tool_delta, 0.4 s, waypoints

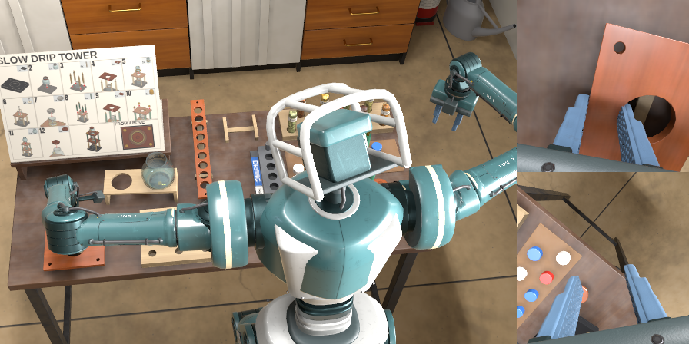R 545 1488 1254, 0 100 -1, 88 0 -47, 44. L -445 1681 1007, 0 100 0, 12 0 -99, 30. Base. Camera 1708, 2 81 59, 100 -3 0

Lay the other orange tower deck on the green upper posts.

L501500490500500500470
